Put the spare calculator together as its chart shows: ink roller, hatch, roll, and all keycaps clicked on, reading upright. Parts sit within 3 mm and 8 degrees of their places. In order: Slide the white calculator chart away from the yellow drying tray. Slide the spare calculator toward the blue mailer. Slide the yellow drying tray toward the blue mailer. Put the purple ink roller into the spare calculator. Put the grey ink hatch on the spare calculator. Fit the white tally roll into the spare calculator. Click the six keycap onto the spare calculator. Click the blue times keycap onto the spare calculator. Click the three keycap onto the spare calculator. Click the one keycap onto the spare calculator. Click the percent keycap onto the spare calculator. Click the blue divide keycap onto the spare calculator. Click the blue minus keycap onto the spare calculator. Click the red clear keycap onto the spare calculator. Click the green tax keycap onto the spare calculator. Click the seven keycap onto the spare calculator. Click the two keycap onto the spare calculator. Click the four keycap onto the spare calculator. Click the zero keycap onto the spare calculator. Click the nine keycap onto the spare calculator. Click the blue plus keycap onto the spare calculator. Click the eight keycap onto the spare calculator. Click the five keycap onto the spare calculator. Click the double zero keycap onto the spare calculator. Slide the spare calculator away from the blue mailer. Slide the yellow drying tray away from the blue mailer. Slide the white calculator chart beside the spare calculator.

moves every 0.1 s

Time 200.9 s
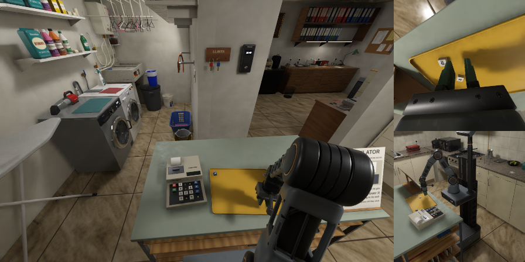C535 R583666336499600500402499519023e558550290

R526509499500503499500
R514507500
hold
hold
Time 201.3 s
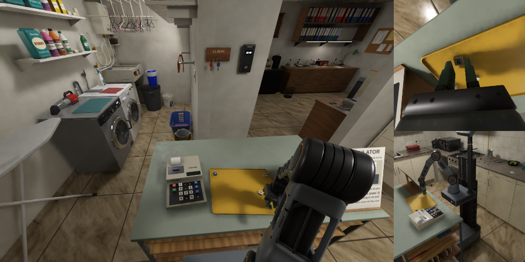C535 R591668336500600500402500521023e562552293

hold
hold
hold
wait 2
R500504500
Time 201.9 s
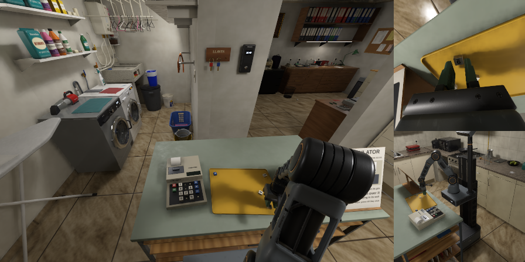C535 R591668336500600500402500521023e562552293

R500508500
R500509500
R500507500
R500504500
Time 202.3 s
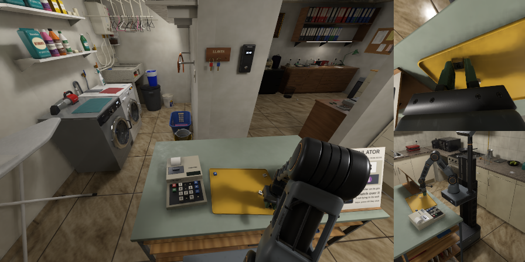C535 R591672336500600500402500521023e563553295

hold
hold
hold
R500500500500500500477
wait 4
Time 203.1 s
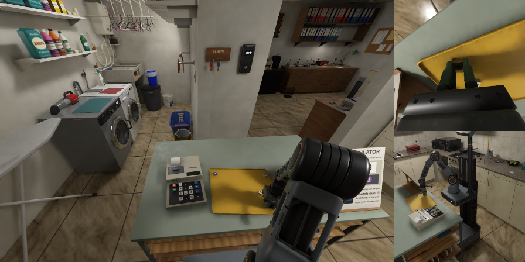C535 R591672336500600500402500521019e564554295

hold
R500498500
R500493500
R494487502
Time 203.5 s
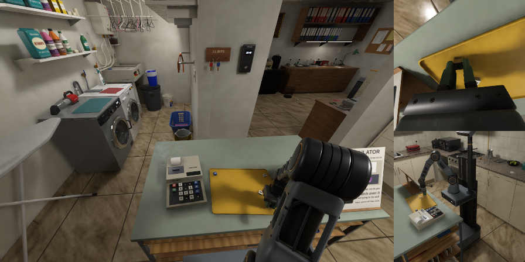C535 R591670336500600500402500522018e563553294

R484481505500498500500
R468479509500496500500
R452481513500495500500
R441486516500494500500
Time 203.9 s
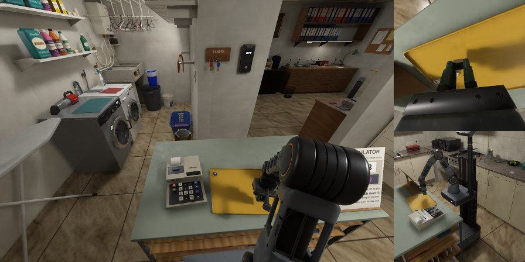C535 R575662340501600500401501516018e554549290

R437489517500493501500
R437492517500493501500
R437494517500493501500
R436496518500493501500
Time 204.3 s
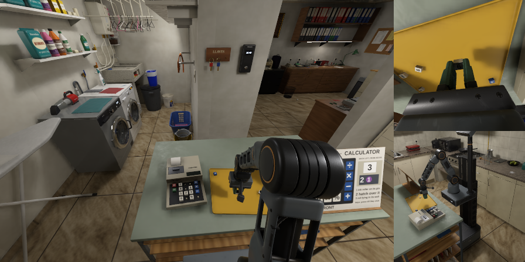C535 R548658348501600500400501505018e544547289

R435498517500493501500
R435499518500493501500
R436499518500493501500
R436501518500493501500
